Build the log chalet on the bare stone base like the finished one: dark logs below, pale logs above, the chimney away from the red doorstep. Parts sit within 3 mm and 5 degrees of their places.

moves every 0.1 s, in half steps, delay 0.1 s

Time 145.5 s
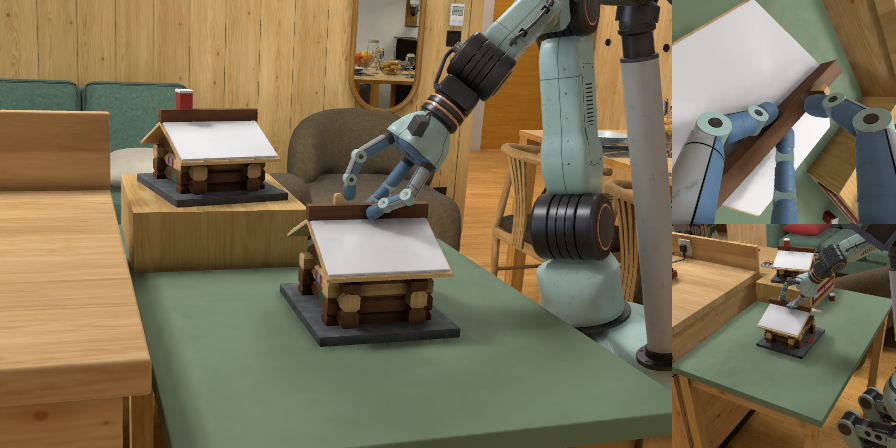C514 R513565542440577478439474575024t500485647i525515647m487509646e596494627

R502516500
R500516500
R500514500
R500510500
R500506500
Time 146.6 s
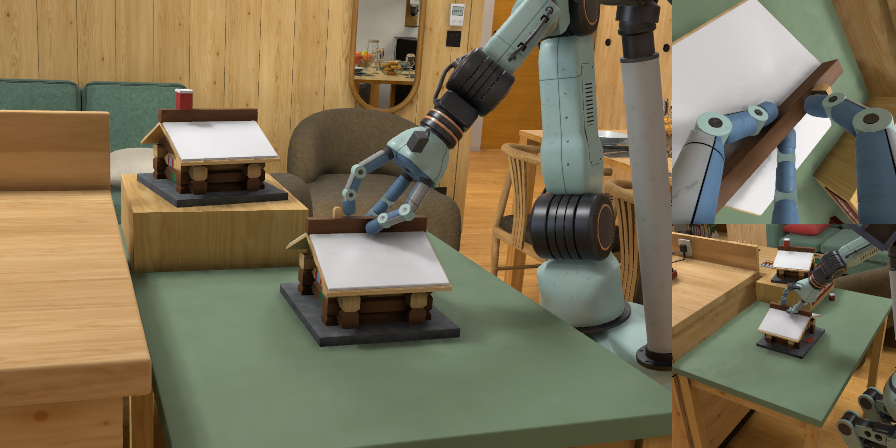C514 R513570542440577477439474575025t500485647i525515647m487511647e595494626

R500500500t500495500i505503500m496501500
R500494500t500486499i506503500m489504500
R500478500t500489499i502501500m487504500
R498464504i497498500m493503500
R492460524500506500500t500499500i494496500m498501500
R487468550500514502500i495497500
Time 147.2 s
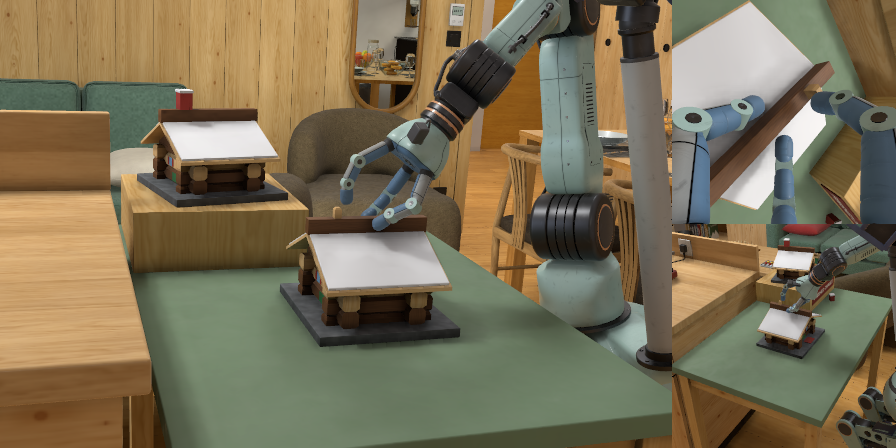C514 R513565543440577477439474575045t500472646i529517647m475514646e596494627

R482484578500520502500
R476496596502524502500
R474504603504526502500
R474508603504526502500
R474510605502528502500
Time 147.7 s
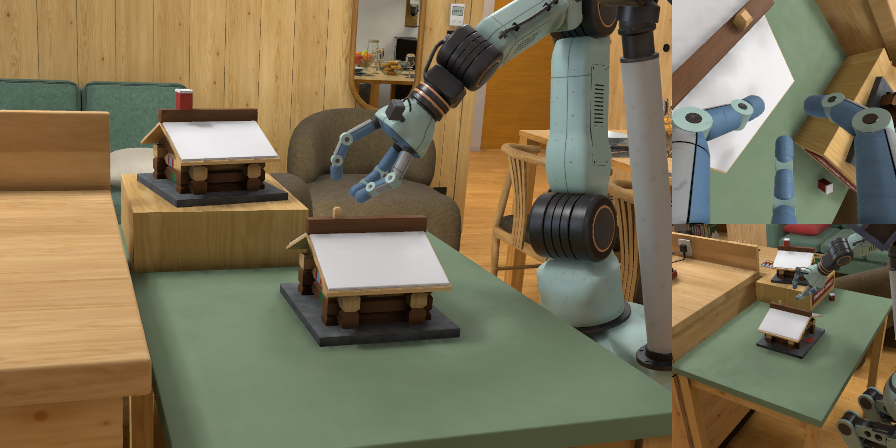C514 R508561564436576489454473584040t500472647i524514647m476514646e606494632

R474510605502528502500
R474512603504528502500
R472512603504528502500
R472516605504528502500
R474518603504526502500
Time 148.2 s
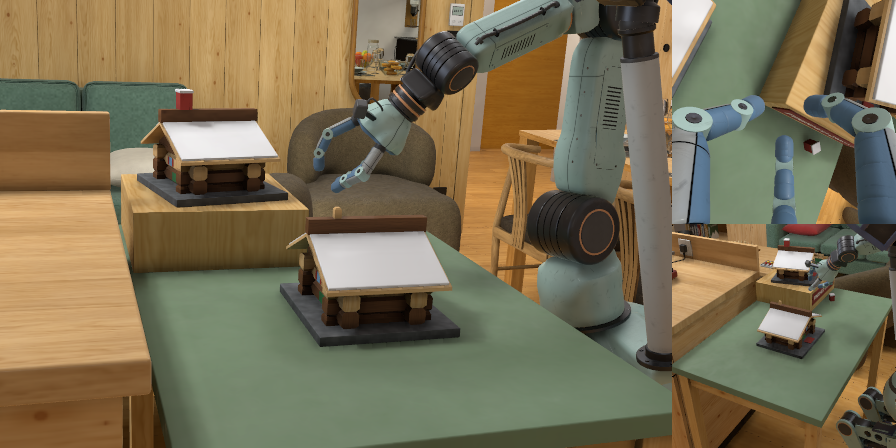C514 R501564593435575507477471593040t500472647i524514647m476514646e616493626

R474520603504526502500
R474524601504526500500
R474532601504526500500
R474538599504526502500
R476548589504524502500
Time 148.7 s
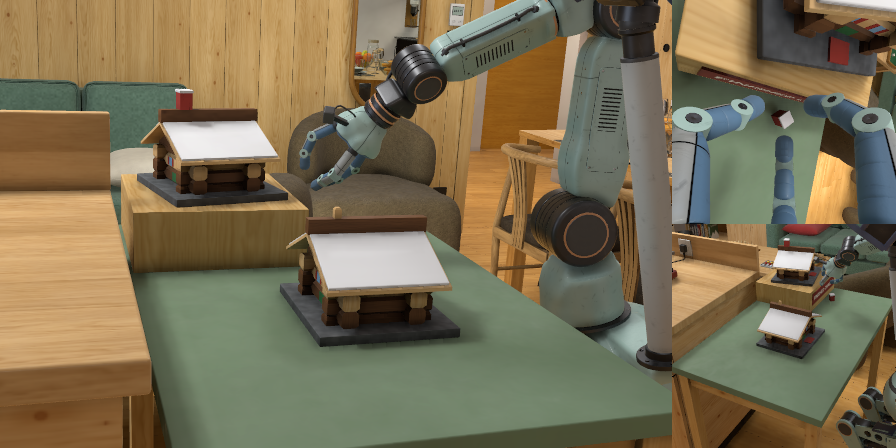C514 R494571621438575524499468595040t500472647i524514647m476514646e613492614

R480556576504520500500
R487558552504514500500
R493552528502508500500
R496530510
hold
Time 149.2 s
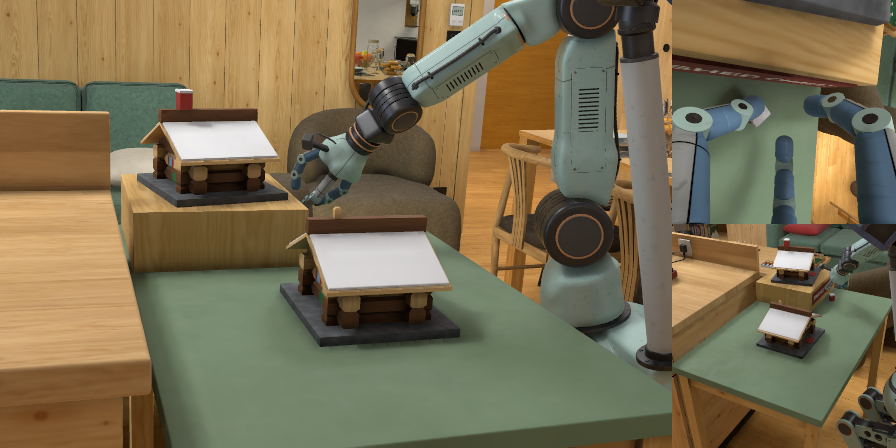C514 R489585639442574535514466593040t500472647i524514647m476514646e599493610

R500502500
hold
R500504500t500497500i503501500m497501500
R496514502500502504500
R494526502500502508500i502501500m498501500
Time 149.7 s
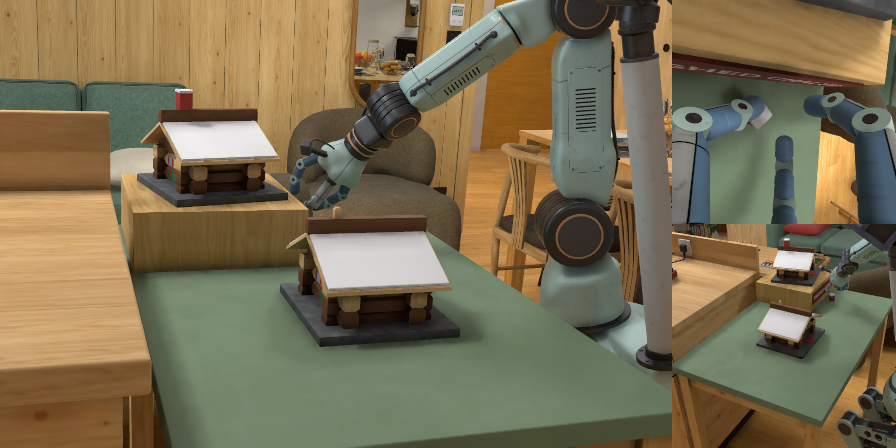C514 R489586639442573536514466593041t500472647i525514647m475515646e598493610

R496536500
R498540500
R498538500
R498528500
R500518500
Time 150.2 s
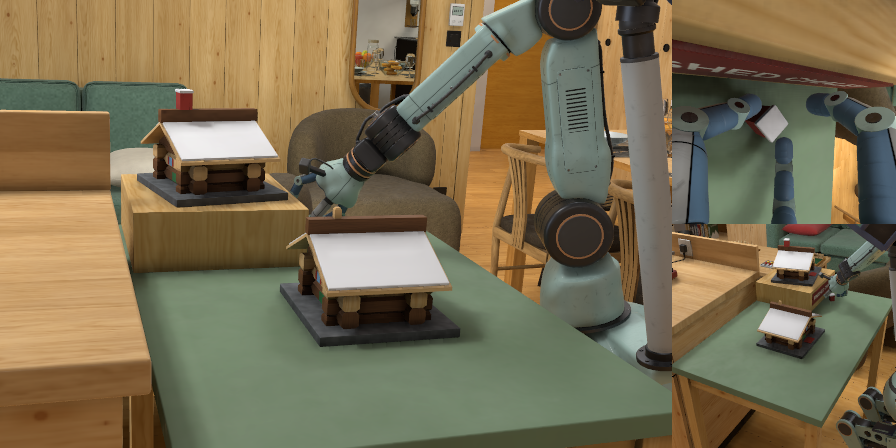C514 R488595640440571536517466593046t500469647i527515647m473515646e591494611

R500512500
hold
hold
hold
Rt500512500i501501500m508495500
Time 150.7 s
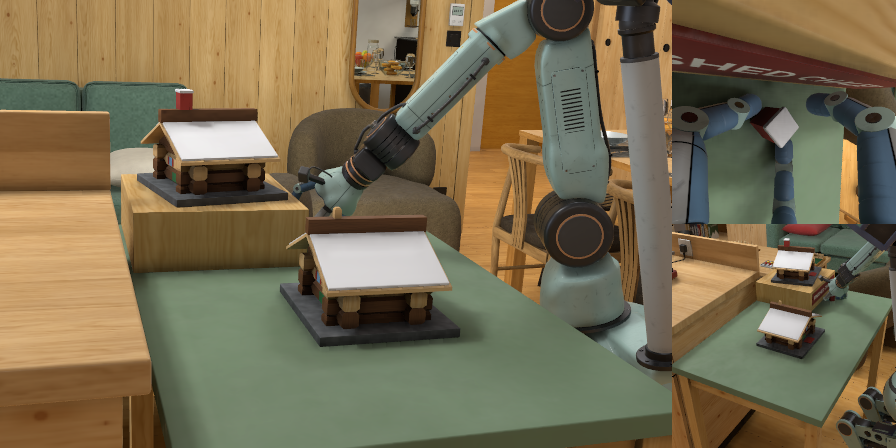C514 R488598640440571536517466593046t500469647i527515647m473515646e589494611

hold
Rm507496500
Rt500503500
Rm502499500
Rt500501500m503498500
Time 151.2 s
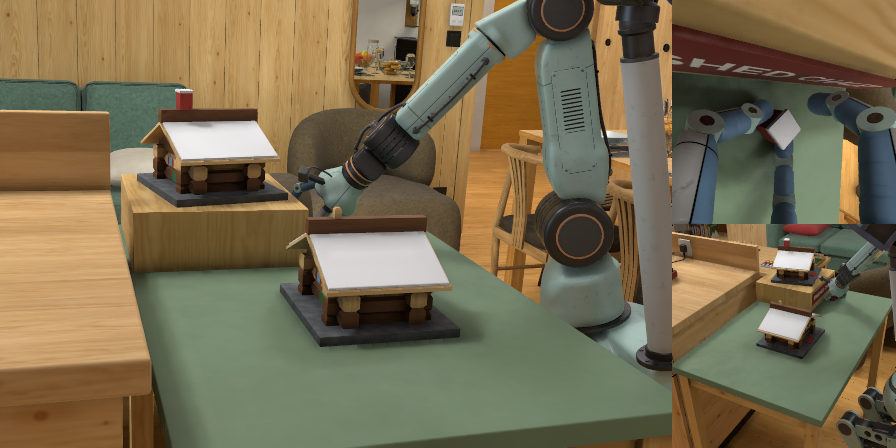C514 R488598640440571536517466593033t500480647i528516647m481511647e589494611

Rm504498500
Rt500502499m504497499
Rt500503498m504497498
Rm503496497
Rt500504498m502496497
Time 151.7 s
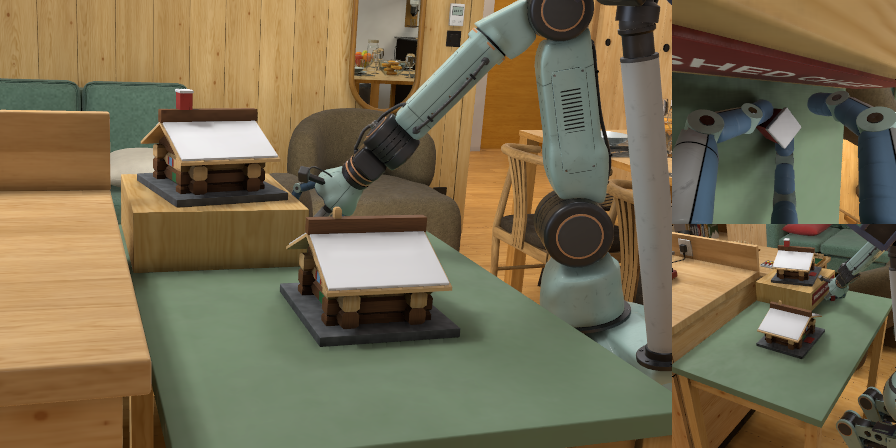C514 R488598640440571536517466593032t500481646i528516647m483511647e589494611

hold
hold
hold
hold
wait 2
R510486502
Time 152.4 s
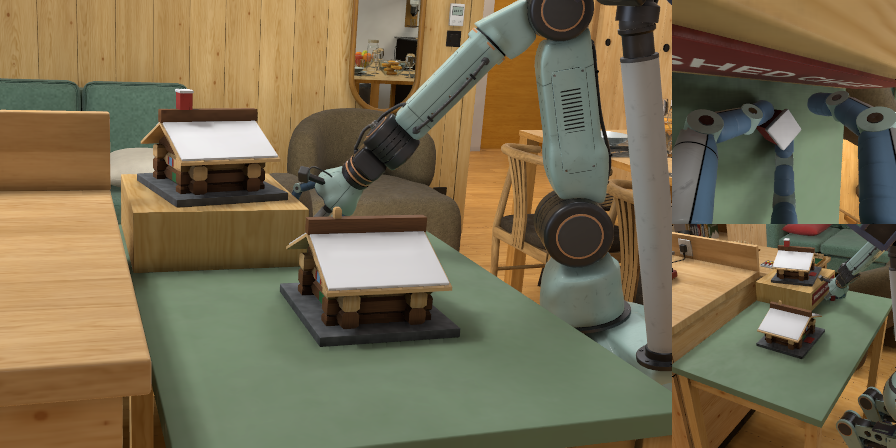C514 R488598640440571536517466593032t500481646i528516647m482511646e589494611

R520468504
R524448498
R524434490
R525424469500496500500
R525420451500492500500
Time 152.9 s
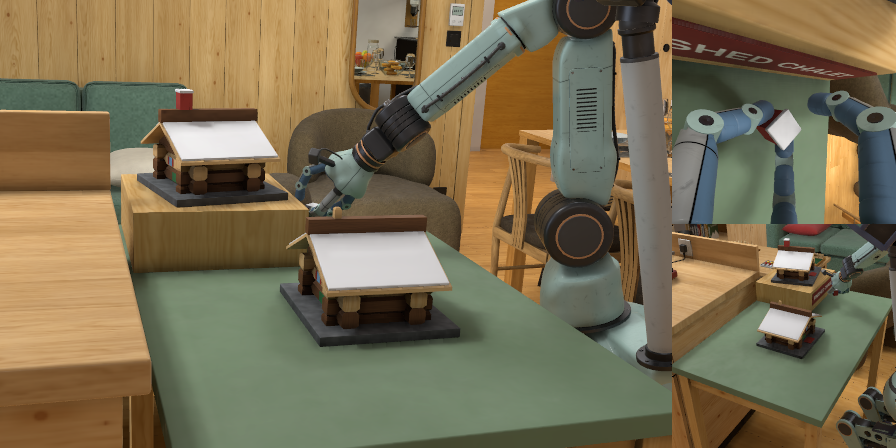C514 R493588639440571536517466593032t500481646i528516647m482511646e601492610

R523426436500490500500
R518434422500486500500
R514440412500482498500
R512450408498480498500
R508456402498478498500
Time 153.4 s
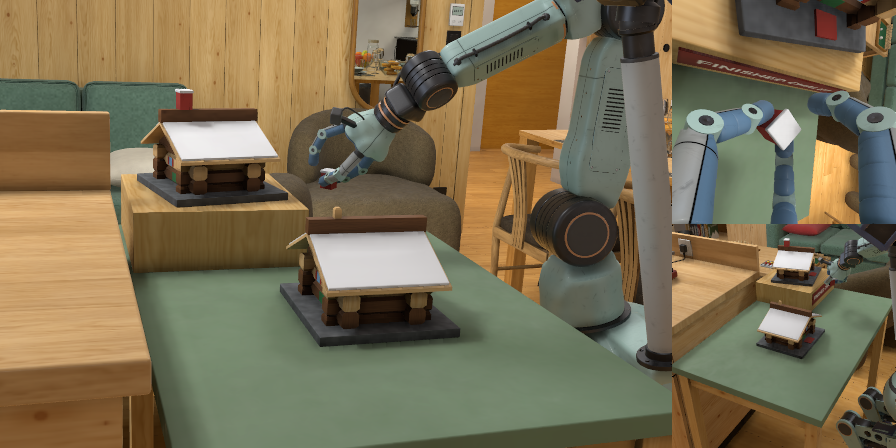C514 R499568620436571530506466594032t500481646i528516647m482511646e618493618

R508462402500476500500
R506468398500474500500
R506470394500472498500
R504476396500472498500
R502480396500470500500
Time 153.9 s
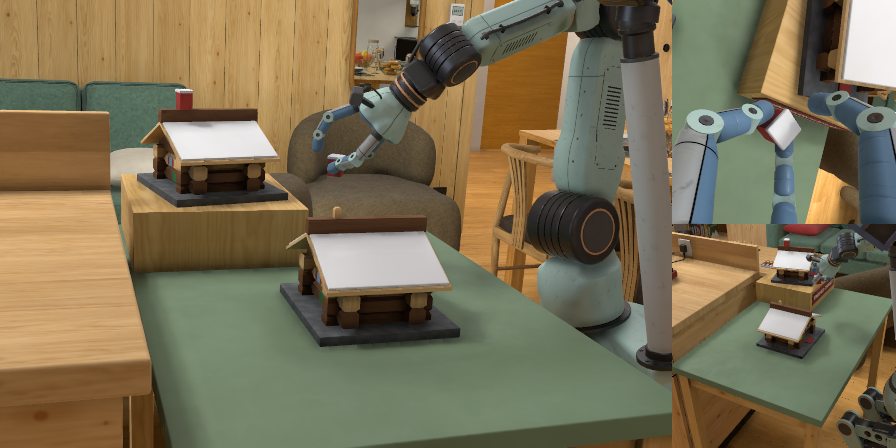C514 R501558593432572514484466593032t500481646i528516647m482511646e615494630

R502484394500470500500
R502488394498470498500
R500490392498468498500
R500494392500466500500
R500500396500468500500
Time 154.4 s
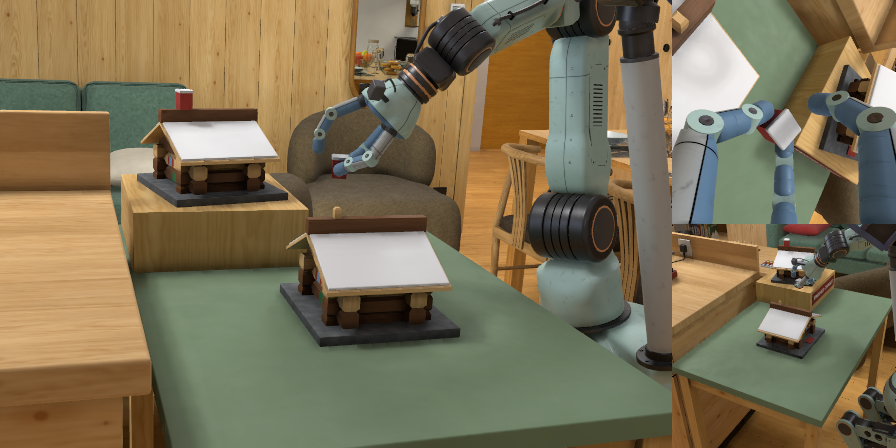C514 R502553563432573495459467585032t500481646i528516647m482511646e602494630

R500506402500472500500
R498512420500478500500
R499516446498484500500
R499512472498490500500
hold
